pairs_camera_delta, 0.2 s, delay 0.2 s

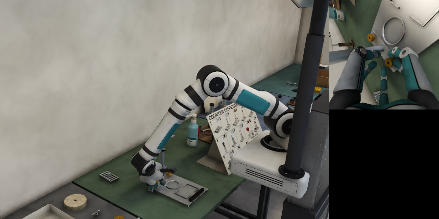R -37 306 1655, 19 42 89, -80 60 -11, 40, tips 0 -28 146, 27 -8 147, 23 19 146, -17 22 147, -26 -9 147. Base. Camera 943, 3 -93 -37

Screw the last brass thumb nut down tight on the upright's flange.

position x=-3 y=+1 z=-1 rotation rx=+0.1 ry=-0.2 rz=+0.1 grip=-1 index index_x=+0 index_y=+0 index_z=+0 middle middle_x=-8 middle_y=+5 middle_z=+0 ring ring_x=+0 ring_y=+0 ring_z=+0 little little_x=+0 little_y=+0 little_z=+0 | base forward=+0 left=+0 turn_left=+0.0
